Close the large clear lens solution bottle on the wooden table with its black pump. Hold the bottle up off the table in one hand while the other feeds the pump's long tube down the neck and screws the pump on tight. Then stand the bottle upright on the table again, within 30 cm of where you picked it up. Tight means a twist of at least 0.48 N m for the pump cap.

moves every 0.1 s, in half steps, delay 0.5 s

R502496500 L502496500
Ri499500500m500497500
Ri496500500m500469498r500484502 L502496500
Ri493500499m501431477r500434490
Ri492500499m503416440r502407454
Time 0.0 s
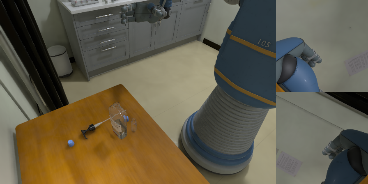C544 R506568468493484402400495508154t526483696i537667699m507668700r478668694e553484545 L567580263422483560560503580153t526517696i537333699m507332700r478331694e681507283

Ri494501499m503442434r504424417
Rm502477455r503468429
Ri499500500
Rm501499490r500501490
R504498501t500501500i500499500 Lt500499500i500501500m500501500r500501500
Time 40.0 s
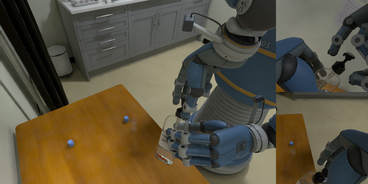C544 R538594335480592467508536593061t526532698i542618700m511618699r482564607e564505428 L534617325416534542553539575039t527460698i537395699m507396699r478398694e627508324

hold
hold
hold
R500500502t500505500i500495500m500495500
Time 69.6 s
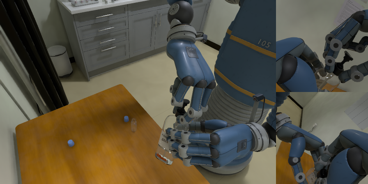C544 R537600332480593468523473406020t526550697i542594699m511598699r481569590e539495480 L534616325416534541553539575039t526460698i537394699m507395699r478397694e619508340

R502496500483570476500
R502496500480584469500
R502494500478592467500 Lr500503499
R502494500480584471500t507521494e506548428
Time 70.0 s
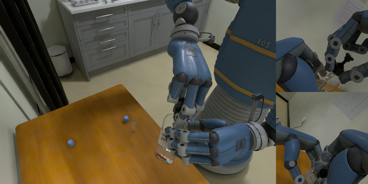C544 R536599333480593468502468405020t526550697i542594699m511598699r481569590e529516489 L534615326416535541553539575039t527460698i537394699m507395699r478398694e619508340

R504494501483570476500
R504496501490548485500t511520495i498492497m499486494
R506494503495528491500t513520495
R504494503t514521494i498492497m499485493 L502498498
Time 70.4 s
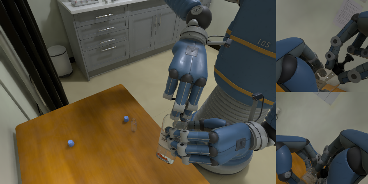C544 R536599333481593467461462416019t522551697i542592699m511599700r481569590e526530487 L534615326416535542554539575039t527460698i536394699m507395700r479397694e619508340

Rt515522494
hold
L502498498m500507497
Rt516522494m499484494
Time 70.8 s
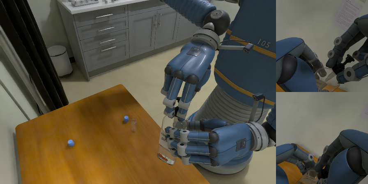C544 R536599333481592466434462435019t519551697i542591699m511600700r481569590e527534479 L534615326417535542554539574039t526459697i536394699m507394700r478396694e619508340

hold
Rt517522494
hold
hold
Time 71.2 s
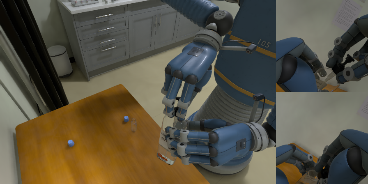C544 R536599333481592466433462436019t520551697i542591699m511600700r481569590e527534478 L534615326417535543554539574039t526459697i536394699m507394700r478396694e619508340

Rt518522494m498484493
Lt502478495
Rt516524494i497490497m498482493
Rt507521494
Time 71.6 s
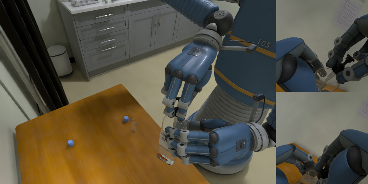C544 R536599333481592466433462436019t520551697i542591699m512600700r481569590e527534478 L534615326417535543555539574039t526459697i536394699m507394700r478396694e619508340

hold
hold
Rt506522493m500481492
hold
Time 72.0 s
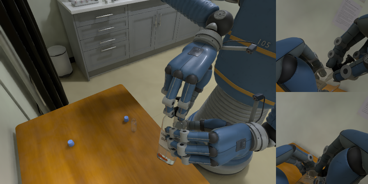C544 R536599333481592466433463436017t530552697i542590699m511600700r481569590e527534478 L534615326416535542554539574039t526459697i536394699m507395700r478396694e619508340

hold
hold
hold
hold
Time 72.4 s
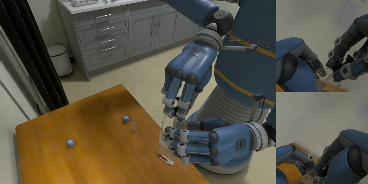C544 R536599333481592466433463436017t530552698i541590699m511600700r481569590e527534478 L534615326416535542554539574039t526459697i536394699m507395700r478396694e619508340

Lt503477495
Rt505522494m498481492
hold
hold
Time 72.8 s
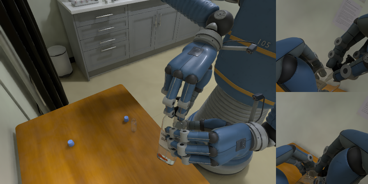C544 R536599333481592466433463436017t530552698i541590699m512600700r481569590e527534478 L534615326416535542554539574039t526459697i536394699m507395700r478396694e619508340

hold
hold
hold
Rt504522493i499492497
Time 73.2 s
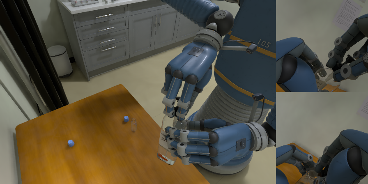C544 R536599333481592466433463436017t529552698i541590699m511600700r481569590e527534478 L534615326416535542554539574039t526460698i536395699m507395700r478396694e619508340

hold
hold
hold
hold
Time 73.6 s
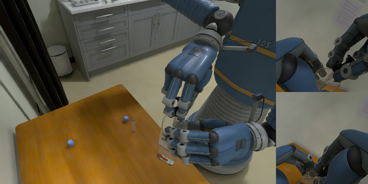C544 R536599333481592466433463436017t529552698i541590699m511600700r481569590e527534478 L534615326416535542554539574039t526460698i536395699m507395700r478396694e619508340

hold
hold
hold
hold
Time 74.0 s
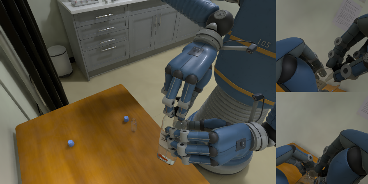C544 R536599333481592466433463436017t528552698i542589699m511600700r481569590e527534478 L534615326416535542554539574039t526460698i536395699m507395700r478396694e619508340

hold
hold
Rt503522493i498493497m499480491
hold
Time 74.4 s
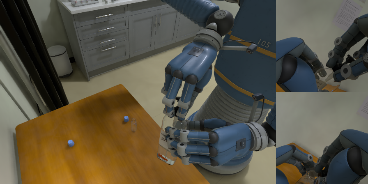C544 R536599333481592466433463436017t528552698i542589699m511600700r481569590e527534478 L534615326416535542554539574039t526460698i536395699m507395700r478396694e619508340

hold
hold
Lt504477495i500513497m500507497
hold
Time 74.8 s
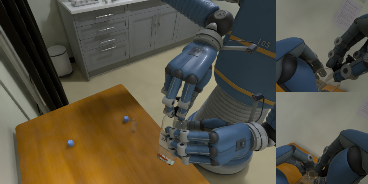C544 R536599333481592466433463436017t528552698i542589699m511600700r481569590e527534478 L534615326416535542554539574039t526460698i536395699m507395700r478396694e619508340

hold
hold
hold
hold
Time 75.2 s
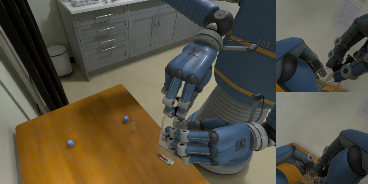C544 R536599333481592466433463436017t528552698i541589698m511600700r481569590e527534478 L534615326416535542554539574039t526460698i536395699m507395700r478396694e619508340

Rt502522493i499494498
hold
hold
hold
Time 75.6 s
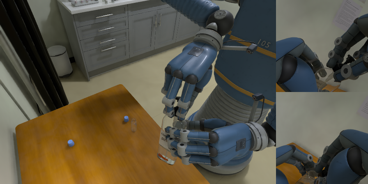C544 R536599333481592466433463436017t528552698i541589698m511600700r481569590e527534478 L534615326416535542554540574039t527460698i537395699m507395700r478397694e619508340

hold
hold
hold
hold
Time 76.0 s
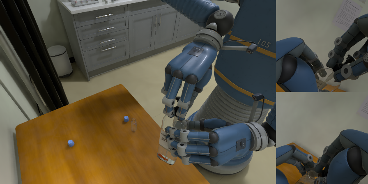C544 R536599333481592466433463436017t527552698i541589699m511600700r481569590e527534478 L534615326416535542554540575039t527460698i537395699m507395700r478397694e619508340

hold
hold
hold
hold
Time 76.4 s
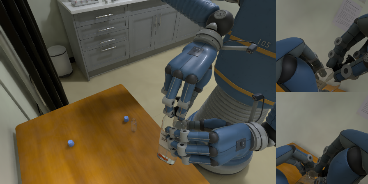C544 R536599333481592466433463436017t527552698i541589699m511600700r481569590e527534478 L534615326416535542554540575039t527460698i537395699m507395700r478397694e619508340

hold
hold
hold
hold
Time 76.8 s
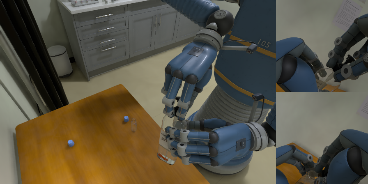C544 R536599333481592466433463436017t527552698i541589699m511600700r481569590e527534478 L534615326416535542554540575039t527460698i537395699m507395700r478397694e619508340

Rt501521493i499495498m499479490
hold
hold
hold
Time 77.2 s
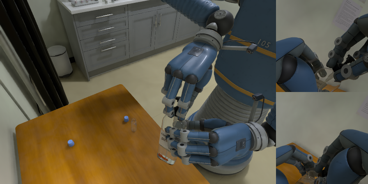C544 R536599333481592466433463436017t527552698i541589699m511600700r481569590e527534478 L534615326416535542554540575039t527460698i537395699m507395700r478397694e619508340

hold
hold
hold
hold
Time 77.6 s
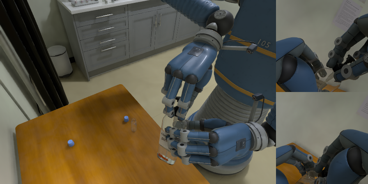C544 R536599333481592466433463436017t527552698i542589698m511600700r481569590e527534478 L534615326416535542554540575039t527460698i537395699m507395700r478397694e619508340

hold
hold
hold
hold
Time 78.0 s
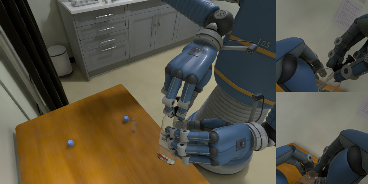C544 R536599333481592466433463436017t527552698i542589698m511600700r481569590e527534478 L534615326416535542554540575039t527460698i537395699m507395700r478397694e619508340

hold
hold
hold
hold
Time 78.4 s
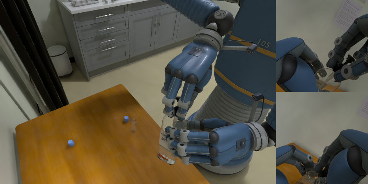C544 R536599333481592466433463436017t527552698i542589698m511600700r481569590e527534478 L534615326416535542554540575039t527460698i537395699m507395700r478397694e619508340

hold
hold
hold
Rt501522494i499496499m499478490
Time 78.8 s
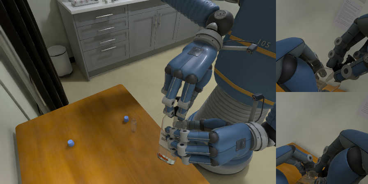C544 R536599333481592466433463436017t527552698i542589698m511600700r481569590e527534478 L534615326416535542554540575039t527460698i537395699m507395700r478397694e619508340

hold
hold
hold
hold
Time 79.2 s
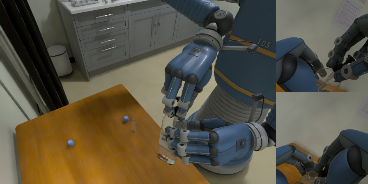C544 R536599333481592466433463436017t527552698i542589698m511600700r481569590e527534478 L534615326416535542554540575039t527460698i537395699m507395700r478397694e619508340

hold
hold
hold
hold
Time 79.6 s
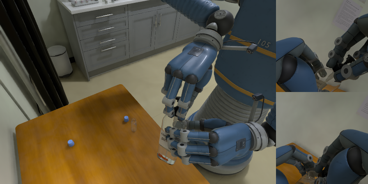C544 R536599333481592466433463436017t527551698i542589699m511600700r481569590e527534478 L534615326416535542554540575039t527460698i537395699m507395700r478397694e619508340

hold
hold
hold
hold
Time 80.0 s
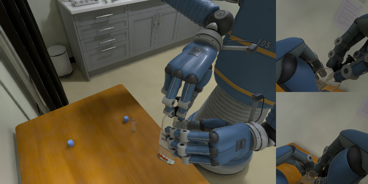C544 R536599333481592466433463436017t527551698i541589699m511600700r481569590e527534478 L534615326416535542554540575039t527460698i537395699m507395700r478397694e619508340

hold
R504498503502498502500t500511497i500498499m500489495
R504498503501494504500t499500500i500499500m500499500
R504498503503488506500t500499500i500502500m500501500
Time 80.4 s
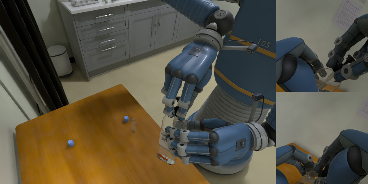C544 R536599333481592466433463436017t527551698i541589699m511600700r481569590e527534478 L534615326416535542554540575039t527460698i537395699m507395700r478397694e619508340

R503498504503484506500t500497500i500503500m499502500 Lt502476494i500513496r500503499
R503498504505480509500t500496500i500504500m500503499
R503496504507472511500t500492500i500510500m500506499r500498504
R504496503508458515500t500490500i501521501m500512499r500498508
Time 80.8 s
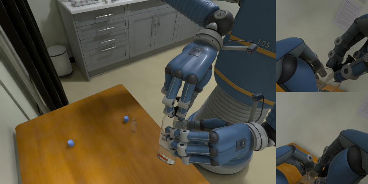C544 R536599332481592466433463436019t527551698i542590699m511601700r481569590e527533478 L534615326416535542553539575039t527460698i537395699m507396699r478398694e619508340

R504498503512444520500t500493500i500520500m500507500r500498508
R504500503515430524500i499509500m500501500r500499509
R504498503517422526500i499500500r500498508
R502496502515426526500i500497500r500498506
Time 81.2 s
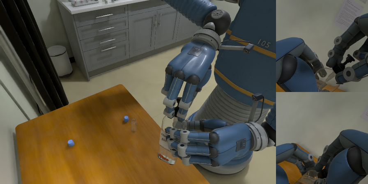C544 R536599333480592467441461429030t527546698i542596699m511606700r481568591e527532481 L534615325416535541553539575039t527460698i537395699m507396699r478398693e619508340

R502492502511434522500r500499504
R502490502506456515500i500499500 Lt500476494r500502500
hold
hold
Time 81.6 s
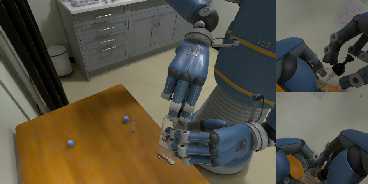C544 R536600333480592468471463412048t526539698i542613699m511611700r481566603e527526487 L534615325416534541553539575039t527460698i537395699m507396699r478398693e619508340

hold
hold
hold
hold
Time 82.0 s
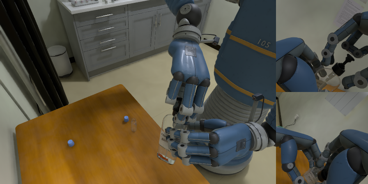C544 R536599333480592467501466406047t526538698i542611699m511611700r481565607e529515489 L534615325416534542553539575039t527460698i537395699m507396699r478398694e619508340

hold
R504498499
R506498497
hold
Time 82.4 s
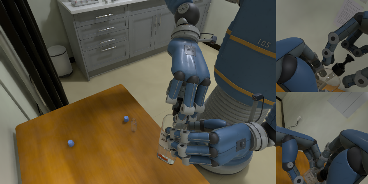C544 R536599333480592467502466406047t526538698i542611700m511611700r481565607e529515489 L534615325416534542553539575039t527460698i537395699m507396699r478398694e619508340

hold
hold
hold
hold
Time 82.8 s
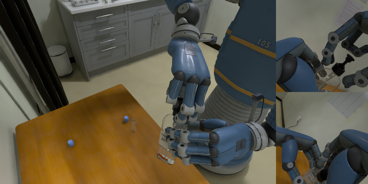C544 R536599333480592467502466406047t526538698i542611700m511611700r481565607e529515489 L534615325416534542553539575039t527460698i537395699m507396699r478398694e619508340

hold
hold
hold
hold
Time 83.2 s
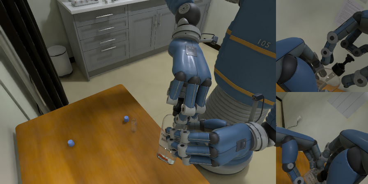C544 R536599332480592467502466406047t526538698i542611700m511611700r481565607e529515489 L534615325416534541553539575039t527460698i537395699m507396699r478398694e619508340

hold
hold
hold
hold
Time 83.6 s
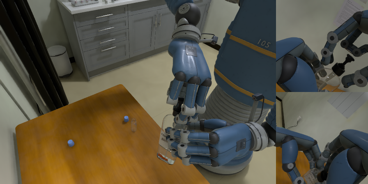C544 R536599332480592467502466406047t526538698i542611700m511611700r481565607e529515489 L534615325416534541553539575039t527460698i537395699m507396699r478398694e619508340

hold
hold
hold
hold
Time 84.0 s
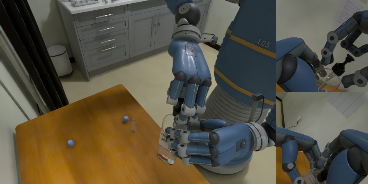C544 R536599332480592467502466406047t526538698i542611700m511611700r481565607e529515489 L534615325416534541553539575039t527460698i537395699m507396699r478398694e619508340

hold
hold
hold
hold
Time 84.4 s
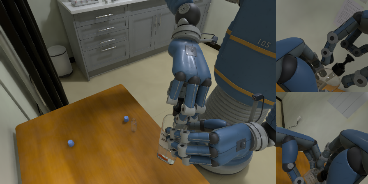C544 R536599332480592467502466406047t526538698i542611700m511611700r481565607e529515489 L534615325416534541553539575039t527460698i537395699m507396699r478398694e619508340

hold
hold
hold
hold
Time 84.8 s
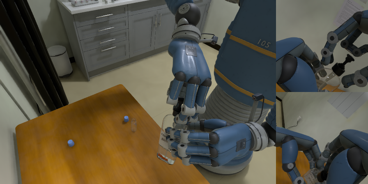C544 R536599332480592467502466406047t526538698i542611700m511611700r481565607e529515489 L534615325416534541553539575039t527460698i537395699m507396699r478398694e619508340

hold
hold
hold
hold
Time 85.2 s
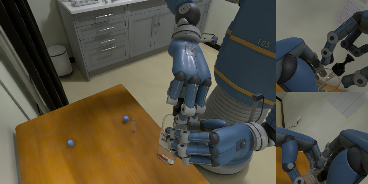C544 R536599332480592467502466406047t526538698i542611700m511611700r481565607e529515489 L534615325416534541553539575039t527460698i537395699m507396699r478398694e619508340

hold
hold
Lt500477495r500504499
hold
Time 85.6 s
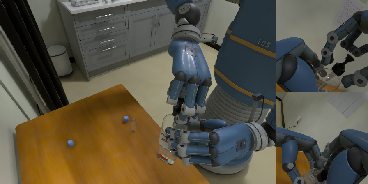C544 R536599332480592467502466406047t526538698i542611700m511611700r481565607e529515489 L534615325416534541553539575039t527460698i537395699m507396699r478398694e619508340

hold
hold
hold
hold
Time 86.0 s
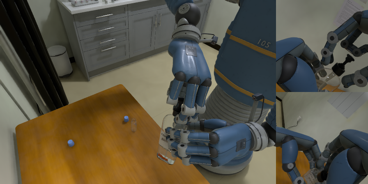C544 R536599332480592467502466406047t526538698i542611700m511611700r481565607e529515489 L534615325416534541553539575039t527460698i537395699m507396699r478398694e619508340

hold
hold
hold
hold
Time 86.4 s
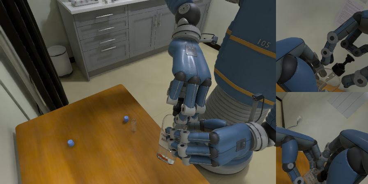C544 R536599332480592467502466406047t526538698i542611700m511611700r481565607e529515489 L534615325416534541553539575039t527461698i537395699m507396699r478398694e619508340

hold
hold
hold
hold
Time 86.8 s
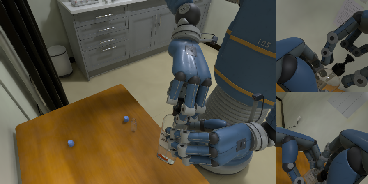C544 R536599332480592467502466406047t526538698i542611700m511611700r481565607e529515489 L534615325416534541553539575039t527461698i537395699m507396699r478398694e619508340

hold
hold
hold
hold
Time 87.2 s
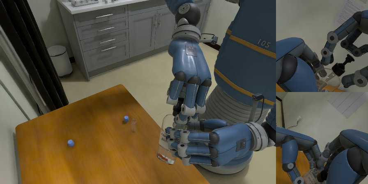C544 R536599332480592467502466406047t526538698i542611700m511611700r481565607e529515489 L534615325416534541553539575039t527461698i537395699m507396699r478398694e619508340

Lt499476494m501506498
hold
hold
hold
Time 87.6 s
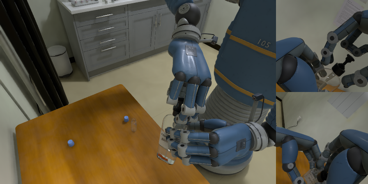C544 R536599332480592467502466406047t526538698i542611700m511611700r481565607e529515489 L534615325416534541553539575039t527461698i537395699m507396699r478398694e619508340

hold
hold
hold
hold
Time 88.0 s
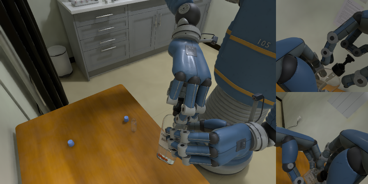C544 R536599332480592467502466406047t526538698i542611700m511611700r481565607e529515489 L534615325416534541553539575039t526460698i537395699m507396699r478398694e619508340

hold
hold
hold
hold
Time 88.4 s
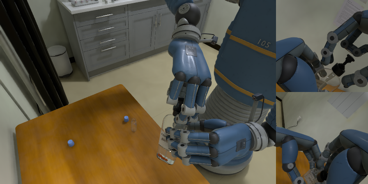C544 R536599332480592467502466406047t526538698i542611700m511611700r481565607e529515489 L534615325416534541553539575039t526460698i537395699m507396699r478398694e619508340

hold
hold
hold
hold
